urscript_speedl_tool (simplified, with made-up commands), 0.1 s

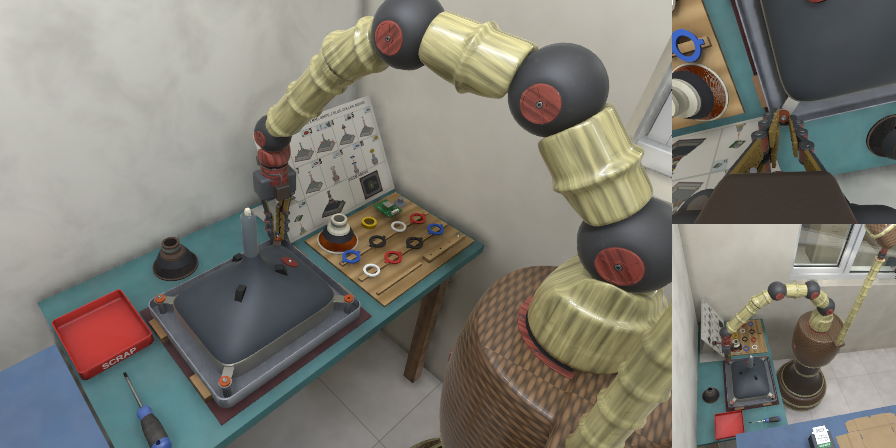R -115 765 901, -1 100 0, -86 -1 -51, 15. Base. Camera 834, 3 63 77, 100 -5 0

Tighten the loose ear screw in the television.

speedl(in_tool([0.000, 0.000, 0.000, 0.00, 0.00, 0.00]), a=5)
rq_move(255)
set_base([0.000, 0.000, 0.00])
